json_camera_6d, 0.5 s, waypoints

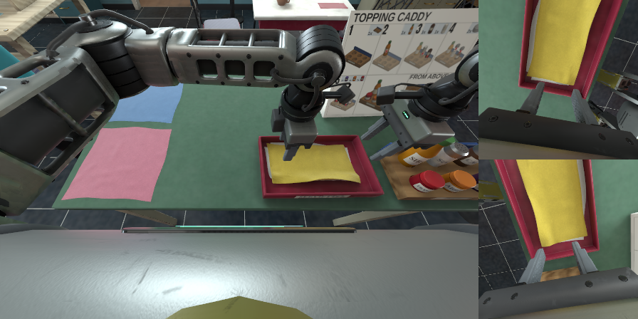R 332 -34 397, -7 47 88, -1 -88 47, 50. L 116 -33 396, 7 48 88, 1 88 -48, 50. Base. Head 0 62. Camera 462, 0 -47 -88
{"right": {"position": [0.332, -0.034, 0.397], "rotation": [-0.997, -0.025, -0.069, -0.010, -0.881, 0.474], "gripper": 0.050}, "left": {"position": [0.116, -0.033, 0.396], "rotation": [0.998, -0.041, -0.056, 0.009, 0.879, -0.477], "gripper": 0.050}, "base": [0.000, 0.000, 0.000], "head": [0.000, 1.081]}

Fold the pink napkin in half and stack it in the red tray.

{"right": {"position": [0.331, -0.034, 0.398], "rotation": [-0.997, -0.025, -0.068, -0.010, -0.880, 0.474], "gripper": 0.050}, "left": {"position": [0.115, -0.034, 0.397], "rotation": [0.997, -0.049, -0.052, 0.018, 0.879, -0.477], "gripper": 0.050}, "base": [0.000, 0.000, 0.191], "head": [0.000, 1.081]}
